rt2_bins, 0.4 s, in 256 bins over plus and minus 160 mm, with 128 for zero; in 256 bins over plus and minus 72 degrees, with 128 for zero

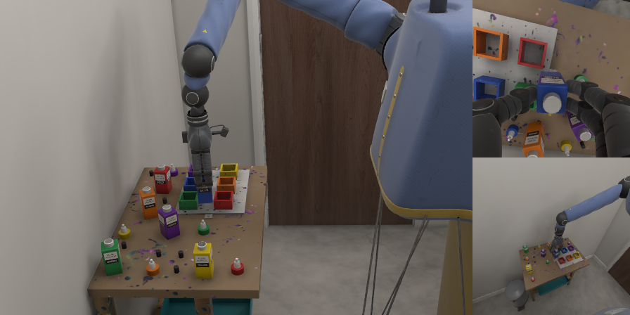R 662 -100 134, -1 4 -100, -14 99 4, 36, tips 0 -29 175, 15 29 177, -15 29 177. Base. Camera 412 1325 946, 9 -88 -46, -100 -7 -6

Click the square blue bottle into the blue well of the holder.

0 154 66 133 128 128 121 220 128 128 128 128 128 128 128 128 128 128 128 128
